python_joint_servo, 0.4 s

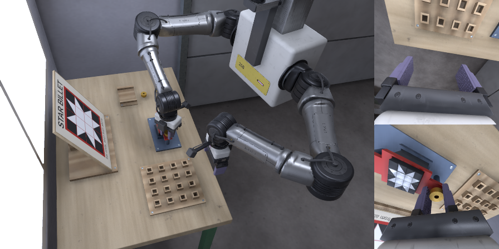R joints 96 16 -113 102 91 -68 -120, 466 -14 82, 0 0 -100, -42 91 0, 27. L joints 96 55 -100 127 90 -84 57, 411 226 158, 0 0 -100, -25 -97 0, 94. Torso joints 331. Camera 862 683 1034, -38 -55 -75, -86 51 7
right.servo_j([1.677, 0.284, -1.972, 1.786, 1.597, -1.186, -2.101])
right.gripper.move(0.027)
left.servo_j([1.668, 0.962, -1.746, 2.215, 1.562, -1.459, 0.993])
left.gripper.move(0.094)
torso.move(0.331)

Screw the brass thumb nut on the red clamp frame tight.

right.servo_j([1.689, 0.279, -1.988, 1.786, 1.605, -1.170, -1.137])
right.gripper.move(0.021)
